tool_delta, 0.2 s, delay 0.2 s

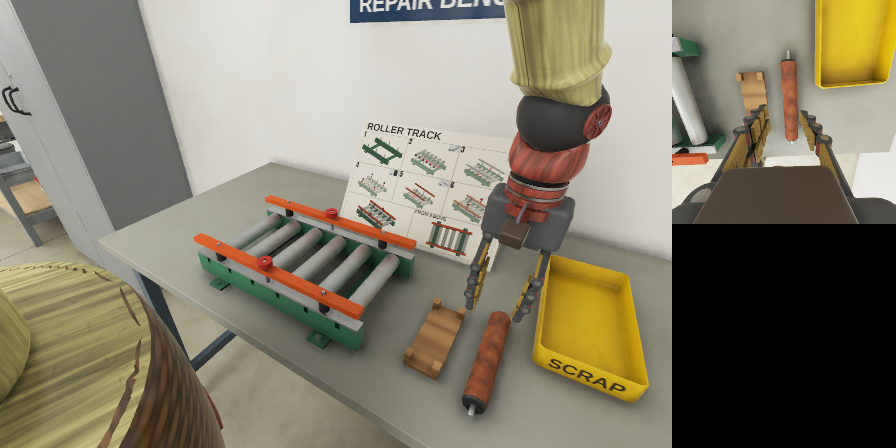R 236 365 363, -1 100 1, 82 1 -57, 50. Camera 498, -1 52 85, 100 3 0

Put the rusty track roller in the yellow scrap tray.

R495516556499500497500
